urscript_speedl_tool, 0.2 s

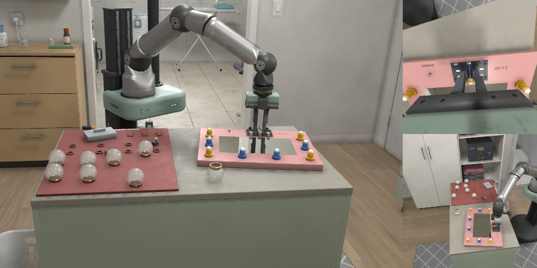R 218 513 1446, -1 100 1, 100 1 -3, 20. Base. Camera 563, 1 35 94, 100 -3 0

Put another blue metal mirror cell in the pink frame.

speedl(in_tool([-0.042, -0.065, -0.096, 0.00, 0.00, 0.00]), a=5)
rq_move(208)
set_base([0.000, 0.000, 0.00])
